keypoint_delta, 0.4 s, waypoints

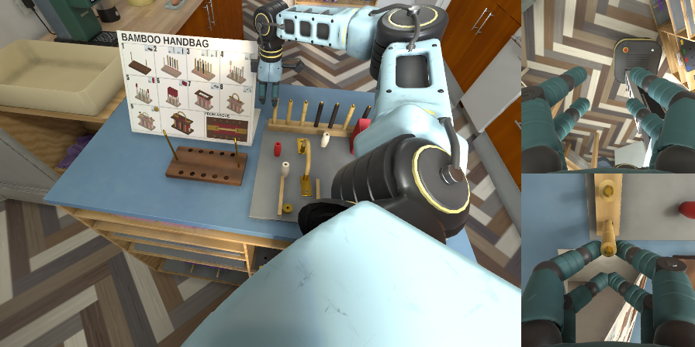R 27 448 603, 0 100 0, -11 0 -99, 7, tips 19 -11 130, 19 12 131, -19 5 129, -19 -6 129. L -401 199 -105, 0 100 0, 63 0 77, 40, tips 19 28 131, 19 -28 131, -19 -28 131, -19 28 131. Base. Head -51 54. Camera 569, 0 81 58, 100 0 0

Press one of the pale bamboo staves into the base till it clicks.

R494473456496501494501501507t500512495i500481491m500488493r500512494 L500500500503500503497500496t500499500i500501500m500501500r500499500 B500500500
